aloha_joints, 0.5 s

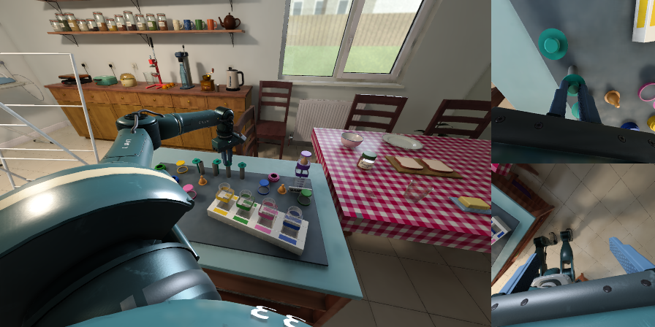R joints -17 141 43 87 -41 103 -149, 393 -276 476, 0 0 -100, 0 -100 0, 110. L joints 83 72 -91 67 -89 82 84, 457 564 101, 0 0 -100, -100 1 0, 17. Torso joints 390. Base. Head 46 36. Camera 90 63 533, 56 58 -59, 72 -69 0
[1.443, 1.260, -1.583, 1.173, -1.553, 1.431, 1.473, 0.16, -0.297, 2.468, 0.744, 1.516, -0.713, 1.802, -2.608, 1.00, 0.390, 0.000, 0.000, 0.000, 0.805, 0.629]

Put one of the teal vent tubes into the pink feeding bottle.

[1.516, 1.275, -1.547, 1.195, -1.574, 1.537, 1.484, 0.13, -0.297, 2.468, 0.744, 1.516, -0.713, 1.802, -2.608, 1.00, 0.390, 0.000, 0.000, 0.000, 0.805, 0.629]
